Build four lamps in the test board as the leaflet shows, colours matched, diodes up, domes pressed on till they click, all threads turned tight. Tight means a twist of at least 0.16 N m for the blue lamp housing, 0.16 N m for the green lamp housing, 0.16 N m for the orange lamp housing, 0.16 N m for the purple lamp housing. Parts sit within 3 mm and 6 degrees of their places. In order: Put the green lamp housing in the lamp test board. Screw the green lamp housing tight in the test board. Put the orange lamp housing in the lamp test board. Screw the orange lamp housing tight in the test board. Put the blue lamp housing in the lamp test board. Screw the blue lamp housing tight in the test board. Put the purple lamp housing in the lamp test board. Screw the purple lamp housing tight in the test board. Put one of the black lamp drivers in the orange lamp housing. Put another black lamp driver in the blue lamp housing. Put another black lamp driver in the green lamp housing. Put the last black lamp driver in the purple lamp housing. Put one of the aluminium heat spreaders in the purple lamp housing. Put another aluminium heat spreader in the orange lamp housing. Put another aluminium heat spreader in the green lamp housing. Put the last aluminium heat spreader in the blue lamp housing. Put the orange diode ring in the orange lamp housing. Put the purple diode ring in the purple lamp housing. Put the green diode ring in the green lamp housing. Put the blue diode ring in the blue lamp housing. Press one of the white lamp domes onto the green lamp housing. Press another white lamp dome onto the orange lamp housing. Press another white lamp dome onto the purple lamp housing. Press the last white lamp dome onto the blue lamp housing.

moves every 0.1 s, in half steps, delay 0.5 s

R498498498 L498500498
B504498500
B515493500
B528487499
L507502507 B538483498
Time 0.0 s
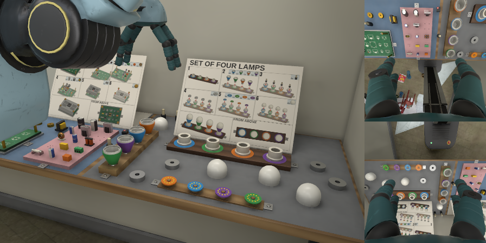C522 R481534422500600500406500533112t519434631i519566631m481566631r481434631e511460353 L417538466500600499594500467112t519566631i519434631m481434631r481566631e343497457

B541481498
B538482499
B529486499
B515493500
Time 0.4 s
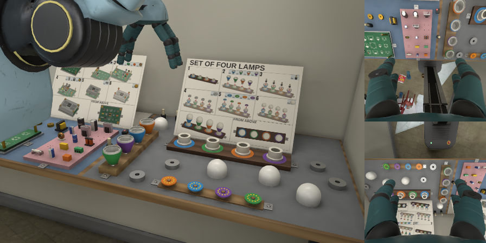C522 R486533427500600500406500533112t519434631i519566631m481566631r481434631e515460358 L422538471500600500594499467112t519566631i519434631m481434631r481566631e347497462

R487494487
hold
hold
hold
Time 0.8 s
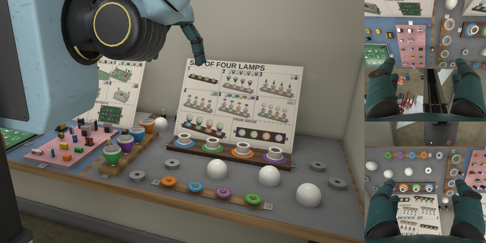C522 R500534440499600499406499533112t519434631i519566631m481566631r481434631e527460369 L436539484499600499594500467112t519566631i519434631m481434631r481566631e360497475

hold
hold
hold
hold
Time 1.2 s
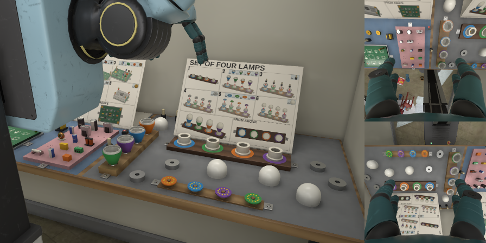C522 R498533438500600500406500533112t519434631i519566631m481566631r481434631e528460370 L434537482500600500594500467112t519566631i519434631m481434631r481566631e360497475

hold
hold
hold
hold
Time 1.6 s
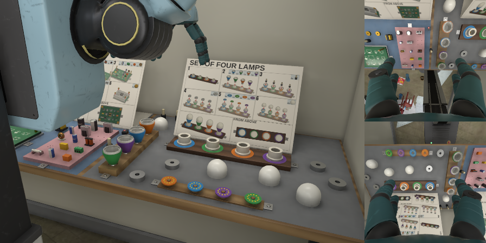C522 R499534440500600500406500533112t519434631i519566631m481566631r481434631e528460370 L435538484500600499594500467112t519566631i519434631m481434631r481566631e360497476

hold
R505496494502498500500
R521496494504496500500
R543494491508492503500e518518466
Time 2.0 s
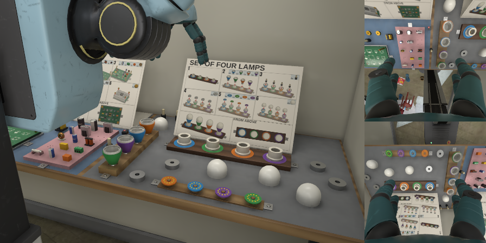C522 R499534439500600500406500533112t519434631i519566631m481566631r481434631e528460370 L435538484500600499594500467112t519566631i519434631m481434631r481566631e360497476

R564494485509486505500e526530449
R577498478513480508500e536548434
R582508471515470510500e542568426
R578524466517460514500e549590425
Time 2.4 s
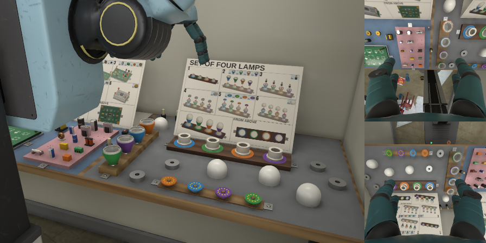C522 R500533439500600501405499532112t519434631i519566631m481566631r481434631e529461369 L435538483500600499594500467112t519566631i519434631m481434631r481566631e360497476

R564542469518446516500e550608433
R539562476522432517500e550628451
R505578491524416517500e549644475
R465588506528398515500e547660511
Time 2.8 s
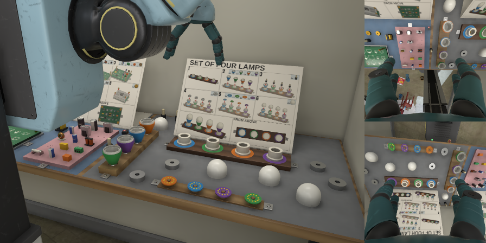C522 R514534436493599509402491518112t519434631i519566631m481566631r481434631e535469358 L435538483500600499594500467112t519566631i519434631m481434631r481566631e360497476

R423592522531380511500
R385584536536366506500e532652588
R360574543538356500500e519628619
R346558541541348492500e504596643
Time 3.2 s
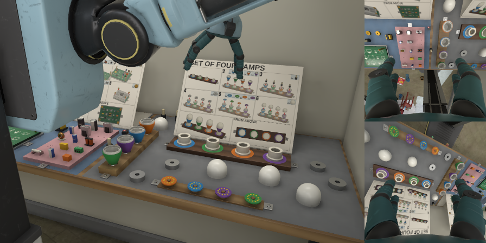C522 R520544432476596516405480475112t519434631i519566631m481566631r481434631e544491348 L435538483500600499594500467112t519566631i519434631m481434631r481566631e360497476

R343546533542344483500e493558656
R353538520541346476500e478526661
R372532508538352470500e469498653
R400530499532364465500e463480637
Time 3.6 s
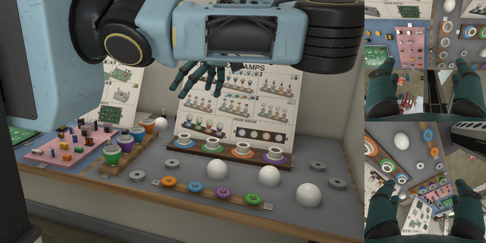C522 R505558438461592511445487418112t519434631i519566631m481566631r481434631e550517360 L435538483500600500594500467112t519566631i519434631m481434631r481566631e360497476

R426528494526378463500e458462620
R449524492520396464500e459460598
R469520492516416468500e461460576
R483514494511438475500e472466551
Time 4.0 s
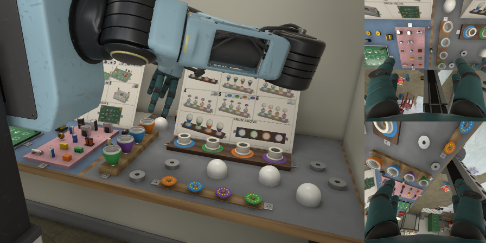C522 R479566442469595498534510407112t519434631i519566631m481566631r481434631e547524387 L435538484500600499594500467112t519566631i519434631m481434631r481566631e360497476

R492508497506460483500e482474532
R496504498
hold
hold
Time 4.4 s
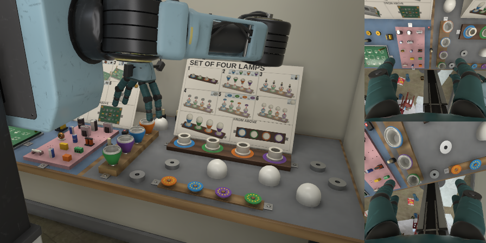C522 R469570442492600498586506450112t519434631i519566631m481566631r481434631e540518406 L435538484500600499594500467112t519566631i519434631m481434631r481566631e360497476

hold
hold
hold
R498498496
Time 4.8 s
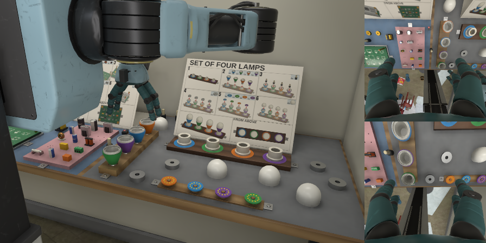C522 R468572441500600500594500466112t519434631i519566631m481566631r481434631e538515410 L435538484500600499594500467112t519566631i519434631m481434631r481566631e360497476

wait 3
R486512498t500503500i500497500m500497500r500503500
R470526499t500512500i500488500m500488500r500512500
R450546500
R435560503t500511500i500489500m500489500r500511500
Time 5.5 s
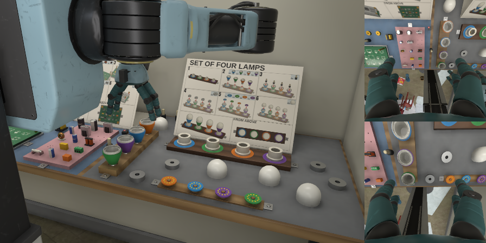C522 R468572441500600500594500466112t519434631i519566631m481566631r481434631e538515410 L435538484500600499594500467112t519566631i519434631m481434631r481566631e360497476

R429572502502498500500t500511499i500489499m500490499r500510499
R431574502t500511500i500489500m500489500r500511500
R446566500t500511500i500489500m500489500r500511500
R466552498t500505500i500489500m500489500r500511500
R484532496t500505500i500496500m500496500r500504500
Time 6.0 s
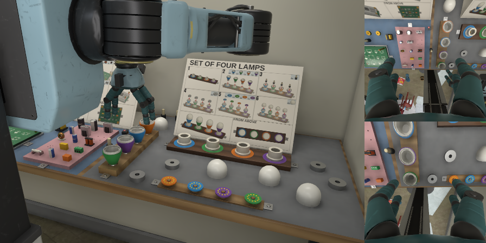C522 R463577441500600499594500466095t519445631i519556632m481556632r481444632e533519416 L435538484500600499594500467112t519566631i519434631m481434631r481566631e360497476

R494516497t500504500i500496500m500496500r500504500
R498504498t500505500i500495500m500495500r500505500
Rt500513498i500480497m500480497r500520497
Rt500505499i500493499m500493499r500507499
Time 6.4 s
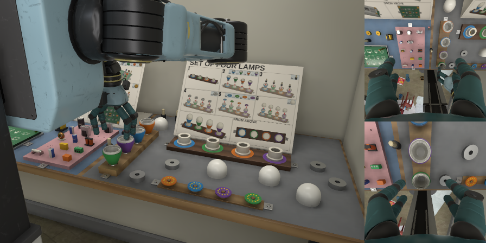C522 R452589442501600499594499467071t519457631i519544631m481544631r481456631e524525422 L435538484500600499594500467112t519566631i519434631m481434631r481566631e360497476

Rt500498500i500502500m500502500r500498500
Ri500509501
hold
hold
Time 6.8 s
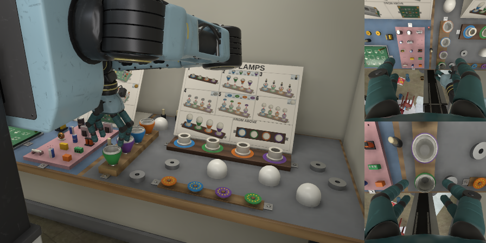C522 R451592442500600500594500467060t519462631i519538631m481538631r481461631e524526422 L435538484500600499594500467112t519566631i519434631m481434631r481566631e360497476

hold
hold
R500520498
R500540498
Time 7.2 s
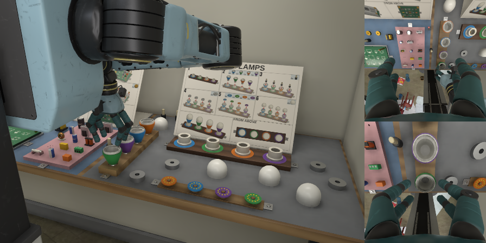C522 R451592442500600500594500467056t519463631i519536631m481536631r481464631e524526422 L435538484500600499594500467112t519566631i519434631m481434631r481566631e360497476

R500554498
R500552500500500500500
R500536498
R500518498
hold
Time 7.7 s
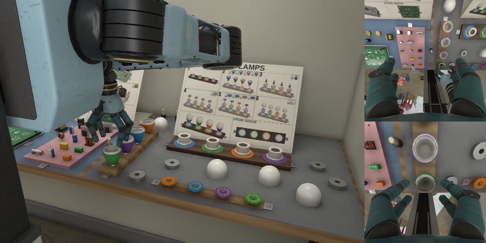C522 R451594442500600500594500467059t519462631i519537631m481537631r481463631e523528422 L435538484500600499594500467112t519566631i519434631m481434631r481566631e360497476

Rt500506500i500494500m500494500r500506500
Rt500512500i500488500m500488500r500512500
Rt500512500i500488500m500488500r500512500
Rt500504499i500494499m500494499r500506499
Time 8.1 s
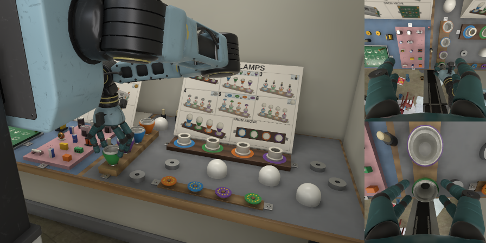C522 R451602442500600500594500467059t519462631i519538631m481537631r481463631e522531422 L435538484500600499594500467112t519566631i519434631m481434631r481566631e360497476

Rt500507498i500487497m500487497r500513497
Rt500512497i500480494m500479494r500520494
Rt500514497i500480494m500478494r500521494
hold
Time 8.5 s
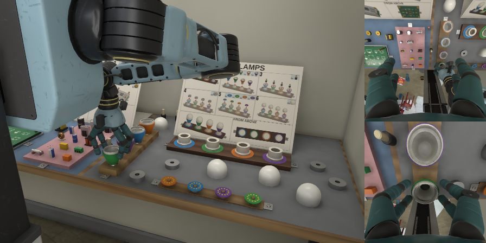C522 R451602442500600500594500467042t519471631i519530631m481530631r481470631e522531422 L435538484500600499594500467112t519566631i519434631m481434631r481566631e360497476

Rt500512497
hold
hold
R500476498
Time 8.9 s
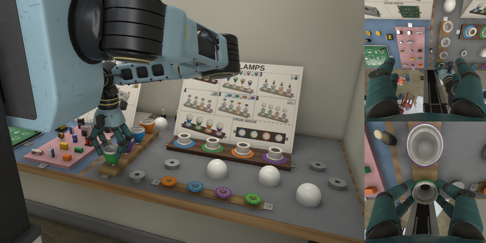C522 R451602442500600500594500467037t519473630i519527631m481527631r481473631e522531422 L435538484500600499594500467112t519566631i519434631m481434631r481566631e360497476

R500450498
R502416498
R510398501500494500500
R539408512500474500500
R574432526498452500500
R602464538498434500500
R616484541498424500500
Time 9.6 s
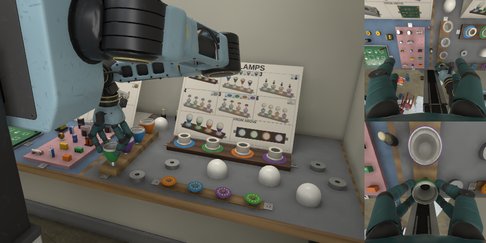C522 R451595442500600500594500467037t519473630i519527631m481527631r481473631e524528422 L435538484500600499594500467112t519566631i519434631m481434631r481566631e360497476

R620498544500422500500
R620502544500420498500
R620502544502420498500
R620500544502420498500
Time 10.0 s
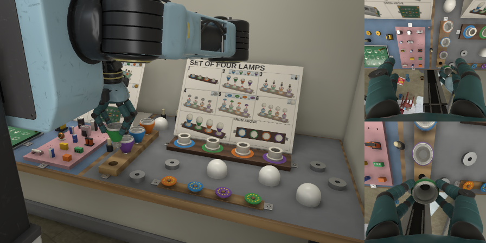C522 R459583445500600500599500484037t519473630i519527631m481527631r481473631e531520417 L435538484500600499594500467112t519566631i519434631m481434631r481566631e360497476

R620502544502420498500
R620502544500420498500
R618502543500420498500e513488475
R618502543500420498500
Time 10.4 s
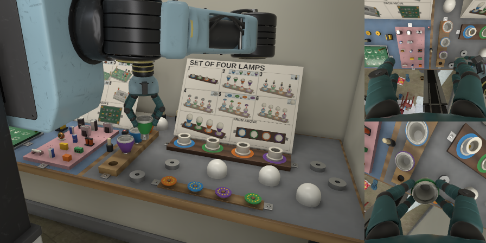C522 R480582453499600499595501530037t519473630i519527631m481527631r481473631e540517405 L435538484500600499594500467112t519566631i519434631m481434631r481566631e360497476

R618502543500420500500
R612506543502424500500
R591514534502438498500
R564522523502456498500
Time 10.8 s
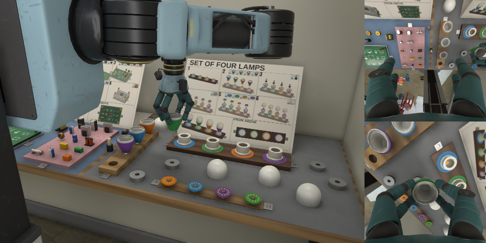C522 R503583462499600500566501575037t519473630i519527631m481527631r481473631e544516398 L435538484500600499594500467112t519566631i519434631m481434631r481566631e360497476

R535520512500474498500
hold
hold
R496498498502500498500
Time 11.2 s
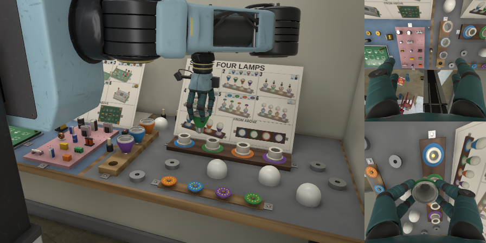C522 R523584469499600500527501596037t519473630i519527631m481527631r481473631e545515397 L435538484500600499594500467112t519566631i519434631m481434631r481566631e360497476

R496498498
hold
R498502500
R498514500
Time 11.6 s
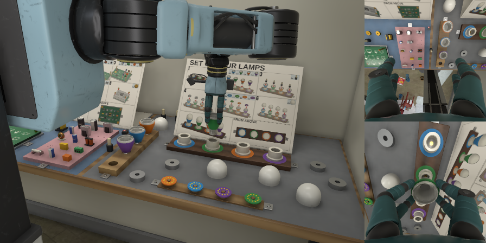C522 R528587471499600499516501599037t519473630i519527631m481527631r481473631e544516398 L435538484500600499594500467112t519566631i519434631m481434631r481566631e360497476

R498526500
R498536500
R498536500500508500500t499511497i501482495m501480494r501520494
R498526498500544498500i501482495m501480494r501520494
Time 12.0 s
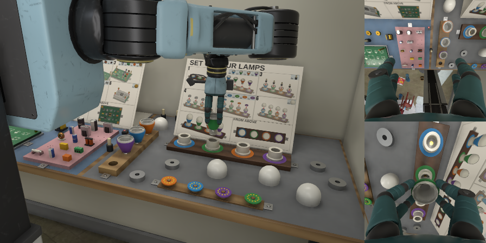C522 R528587471500600500516500599037t519473630i519527631m481527631r481473631e545516398 L435538483500600499594500467112t519566631i519434631m481434631r481566631e360497476

R498512498500584498500i501482495m501480494r501520494
R498504498500614498500i501482495m501480494r501520494
R498502500500626500500i501482495m501480494r501520494
R498502500502630500500i501482495m501480494r501520494e500498500
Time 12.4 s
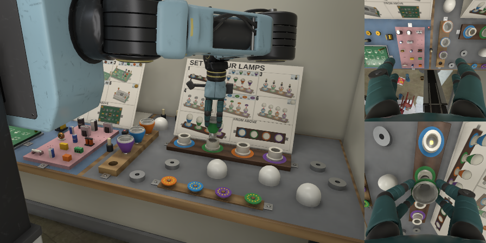C522 R527592471500600500516500599037t519473630i519527631m481527631r481473631e544518399 L435538484500600499594500467112t519566631i519434631m481434631r481566631e360497476

R498502500502630500500i501482495m501480494r501520494
R498502500502630500500i501482495m501480494r501520494
R498502500500628500500i501482495m501480494r501520494
R496502500500628500500i501482495m501480494r501520494
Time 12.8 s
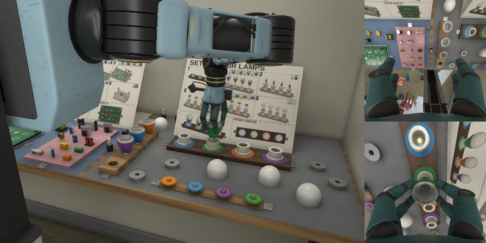C522 R528594471501600500561500579037t519473630i519526631m481527631r481473631e544520399 L435538483500600499594500467112t519566631i519434631m481434631r481566631e360497476

R496502500500630500500i501482495m501480494r501520494
R496502500502630500500i501482495m501480494r501520494
R498502500502630500500i501482495m501480494r501520494
R498502500500630500500i501481495m501480494r501520494e498502504
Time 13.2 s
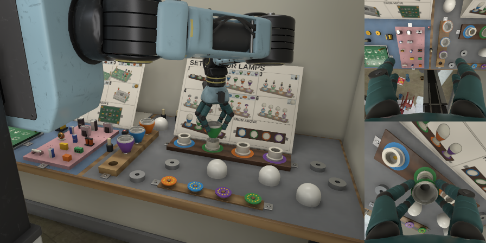C522 R528594471500600500599500513037t519473630i519526631m481527631r481473631e544520399 L435538483500600499594500467112t519566631i519434631m481434631r481566631e360497476

R496502500500630500500i501481495m501480494r501520494
R496502500500630500500i501481495m501480494r501520494
R496502500502628500500i501481494m501480493r501520494
R496502500502628500500i501481494m501480493r501519494
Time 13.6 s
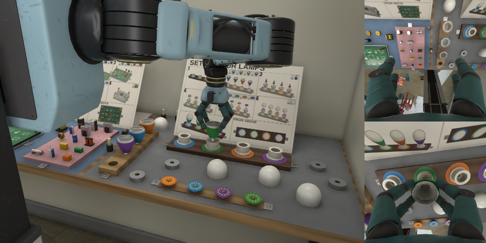C522 R528594471500600500580500439037t519473630i519527631m481528631r481473631e544521398 L435538483500600499594500467112t519566631i519434631m481434631r481566631e360497476

R496500500500628500500i501481494m501480493r501519494
R496500500500630500500i501481494m501480494r501520494e497502508
R496500500500630500500i501482494m501480494r501520494
R496500500500630500500i502482494m501480494r501520494
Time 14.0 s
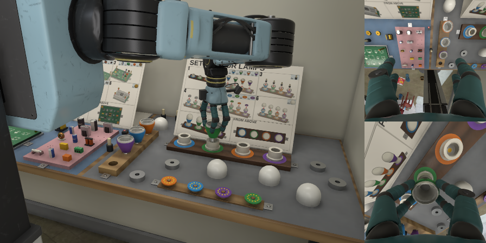C522 R528594471500600500514500401037t519473630i519527631m481528631r481473631e544521398 L435538483500600499594500467112t519566631i519434631m481434631r481566631e360497476

R496500500500630500500i502482494m502480494r502520494
R498500500500630500500i502482495m502480494r502520494
R498500500500630500500i502482495m502480494r502520494
R498500500500628500500i502482495m502480494r502520494e497500506
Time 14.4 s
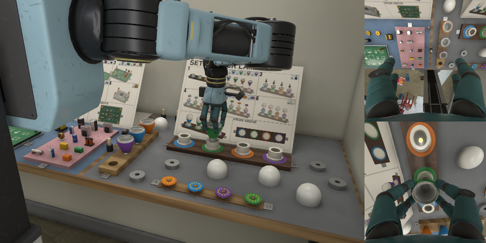C522 R528594471500600500440500420037t519473630i519527631m481527630r481473631e544521398 L435538483500600499594500467112t519566631i519434631m481434631r481566631e360497476

R498500500500628500500i502482495m502480494r502520494
R498500500500630500500i502482495m502480494r502520494
R498500500500622500500i502482495m502480494r502520494
R498500500500586500500i502482495m502480494r502520494
